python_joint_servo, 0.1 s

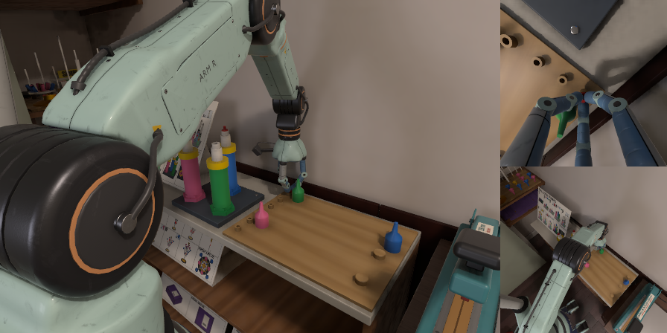R joints -30 53 71 -5 49 11, 519 317 38, 0 0 -100, 93 38 0, 4, tips 0 -10 146, 8 5 147, -9 5 147. Torso joints 284. Base. Camera -22 -268 448, 52 75 -40, 81 -59 -5
arm.servo_j([-0.529, 0.929, 1.244, -0.084, 0.862, 0.194])
arm.gripper.move(0.004)
arm.move_thumb(0.000, -0.010, 0.146)
arm.move_index(0.008, 0.005, 0.147)
arm.move_middle(-0.009, 0.005, 0.147)
torso.move(0.284)
base.move(0.000, 0.000, 0.000)

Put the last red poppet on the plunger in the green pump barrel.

arm.servo_j([-0.536, 0.886, 1.265, -0.083, 0.884, 0.199])
arm.gripper.move(0.000)
arm.move_thumb(0.000, -0.007, 0.145)
arm.move_index(0.004, 0.002, 0.144)
arm.move_middle(-0.004, 0.003, 0.144)
